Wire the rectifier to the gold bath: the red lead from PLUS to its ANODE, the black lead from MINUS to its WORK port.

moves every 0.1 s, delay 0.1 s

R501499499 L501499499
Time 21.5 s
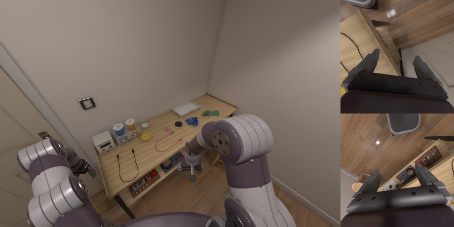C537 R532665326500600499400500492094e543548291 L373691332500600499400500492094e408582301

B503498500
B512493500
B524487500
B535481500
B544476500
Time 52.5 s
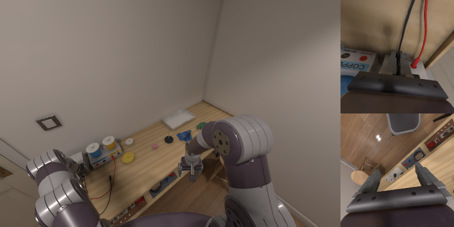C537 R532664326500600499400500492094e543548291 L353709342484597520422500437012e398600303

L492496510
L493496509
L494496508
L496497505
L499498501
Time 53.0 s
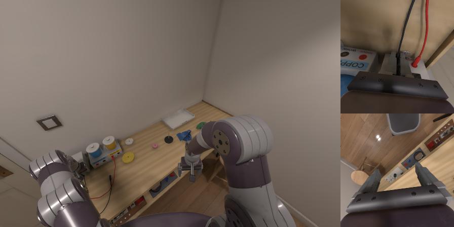C537 R532664327500600499400500492094e542548292 L352709344485597519422500437012e397602305

L500498499
L501498498
L502498499
L502498499
hold
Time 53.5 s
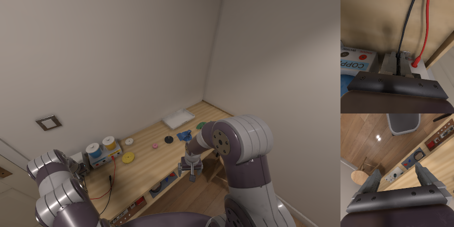C537 R532664326500600499400500492094e543548291 L353709343483596520422500437012e398600303

hold
L502498499500500500518
hold
L501498499
hold
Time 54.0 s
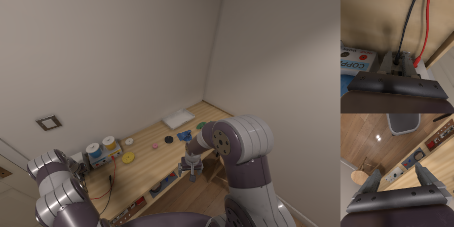C537 R532664326500600499400500492094e543548291 L353709343483596520422500437030e398600303

hold
hold
L503492497500500500503
L507482494
L518473492500501500500
L535468491500503500500
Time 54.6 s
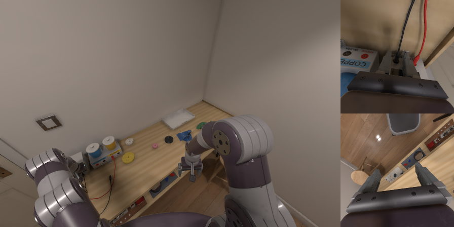C537 R532664326500600499400500492094e543548291 L354706342483596521422500437033e399597302

L548472492500504500500
L556483495500505500500
L560495497499506499500
L562504499499507499500
L557511500500507499500
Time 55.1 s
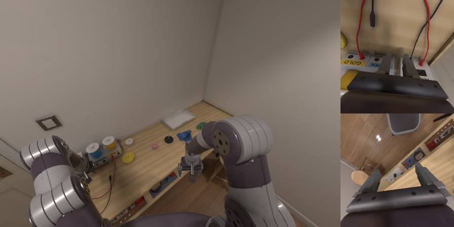C537 R532664326500600499400500492094e543548291 L377695340484596522418499443033e411579303

L550516500500507499500
L536517499500506499500
L520515500500505500500
L509511500500504500500
hold
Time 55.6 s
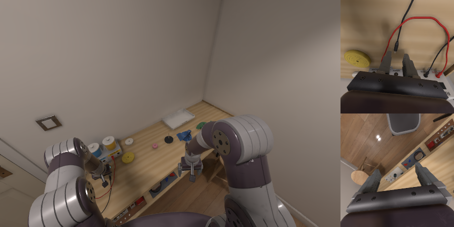C537 R532664326500600499400500492094e542548291 L399703340487596523412499452033e423584303

hold
hold
hold
L501507499499499499489
L501516500
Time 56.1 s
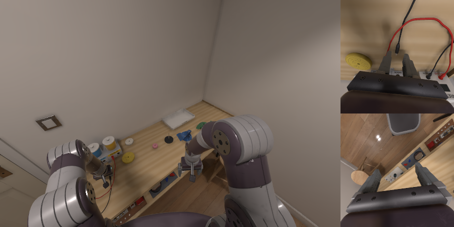C537 R532664326500600499400500492094e543548291 L399705340488597523411500454033e424586303

L501521500498499499500
L501520499498499499500
L501515499
L501508499
L501502499
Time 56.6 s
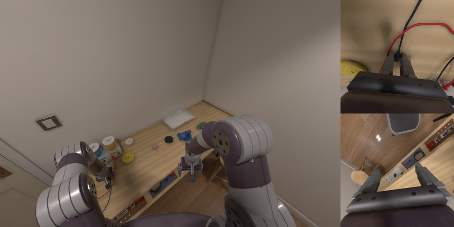C537 R532664326500600499400500492094e543548291 L400714340489597520412500452022e422593307

hold
L500499499
L500499499500500500478
hold
L501499499
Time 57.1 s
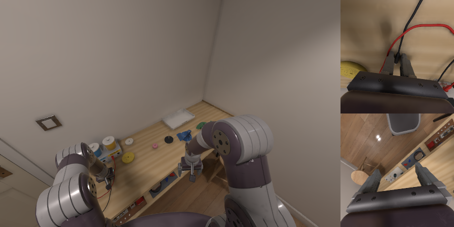C537 R532664326500600499400500492094e543548291 L400715340489597520412500452021e421595307

hold
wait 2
L501486501
L502475504
L503475509
L505483513500499499500
